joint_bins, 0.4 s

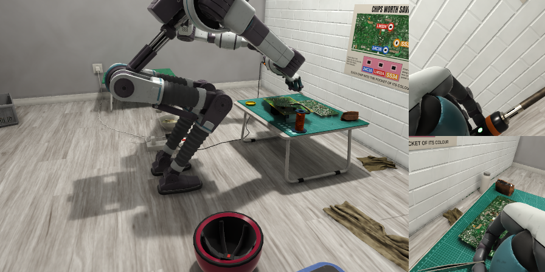R joints 102 -7 -84 67 18 -113 156, 821 191 336, 37 3 -93, 16 -99 3, 0, tips 24 48 133, 29 65 135, 9 55 79. L joints 70 68 -37 101 20 -48 44, 844 549 425, 23 30 -92, -97 -2 -25, 17, tips 22 -39 154, 32 -76 153, 5 -76 151. Torso joints 57. Base. Camera -276 -1387 843, 28 88 -39, 95 -31 -2

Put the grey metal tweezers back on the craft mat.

127 127 128 125 127 130 128 1 128 126 129 127 130 130 128 129 127 128 128 128 128 128 128 128 4 128 128 128 128 128 128 128 128 128 128 128 128 128
